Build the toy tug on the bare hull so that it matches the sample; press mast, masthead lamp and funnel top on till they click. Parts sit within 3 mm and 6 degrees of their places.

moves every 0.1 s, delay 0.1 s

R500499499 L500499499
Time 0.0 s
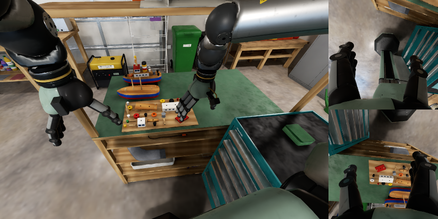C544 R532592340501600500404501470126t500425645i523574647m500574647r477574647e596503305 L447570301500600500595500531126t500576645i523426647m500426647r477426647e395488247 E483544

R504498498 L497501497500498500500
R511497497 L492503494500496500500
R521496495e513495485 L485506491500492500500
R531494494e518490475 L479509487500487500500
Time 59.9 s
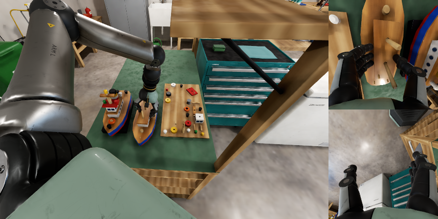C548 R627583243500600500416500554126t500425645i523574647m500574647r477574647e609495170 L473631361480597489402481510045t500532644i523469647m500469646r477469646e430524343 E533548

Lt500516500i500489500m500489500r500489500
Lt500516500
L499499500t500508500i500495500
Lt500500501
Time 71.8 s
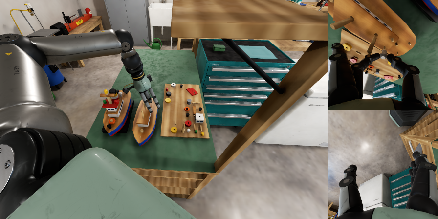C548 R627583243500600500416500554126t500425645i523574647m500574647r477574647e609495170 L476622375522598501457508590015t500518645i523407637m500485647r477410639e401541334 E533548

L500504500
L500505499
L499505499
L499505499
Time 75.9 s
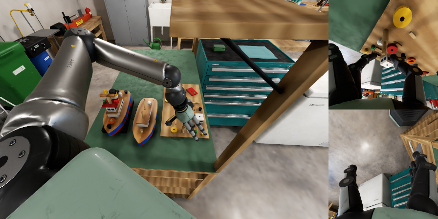C548 R627583243500600500416500554126t500425645i523574647m500574647r477574647e609495171 L529635344534593514451505587030t500525645i523400631m500477647r477400631e437542349 E533548

L500506497
L499502499
hold
hold
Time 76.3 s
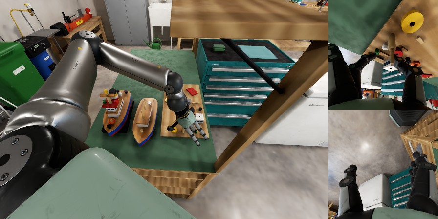C548 R627583243500600500416500554126t500425645i523574647m500574647r477574647e609495170 L530639342535593515451504587030t500525645i523400631m500477647r477400631e439544349 E533548

hold
L499502500
L498505501
L498509501
L498510501
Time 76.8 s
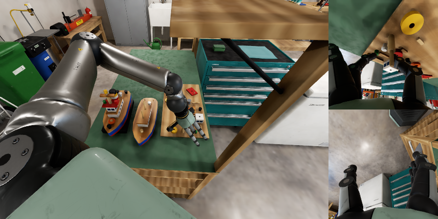C548 R627583243500600500416500554126t500425645i523574647m500574647r477574647e609495170 L530640342535593515451504587030t500525645i523400631m500477647r477400631e439544350 E533548

L498510500
L499509500e505503501
L500507499
L499504499
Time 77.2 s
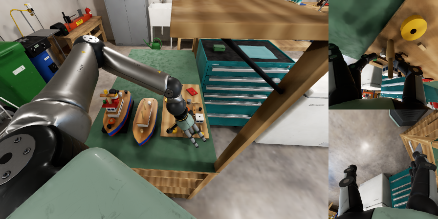C548 R627583243500600500416500554126t500425645i523574647m500574647r477574647e609495170 L529645343535593515451504587030t500525645i523400631m500477647r477400631e440547350 E533548

hold
L499500499
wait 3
Lt500497500i500498498m500504500r500498498
Lt500495500m500505500
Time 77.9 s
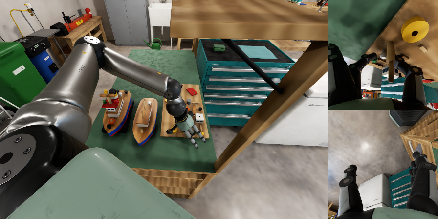C548 R627583243500600500416500554126t500425645i523574647m500574647r477574647e609495170 L529646342535593515451504587030t500525645i523400632m500477647r477400631e440547350 E533548

Lm500505500
Lt500495500i500497497m500505500
Lt500495500m500505500
Lt500495500m500505500
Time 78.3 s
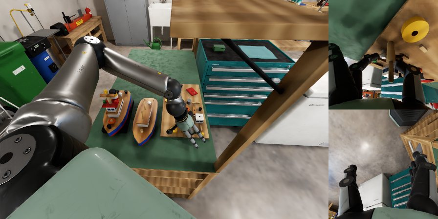C548 R627583243500600500416500554126t500425645i523574647m500574647r477574647e609495170 L529646342535593515451504587018t500519645i523401632m500483647r477400632e440547350 E533548

Lt500495500m500506500
Lt500498499i500497497m500505498
Lt500495498i500499499m500510496r500500499
Li500503503m500511495r500504503
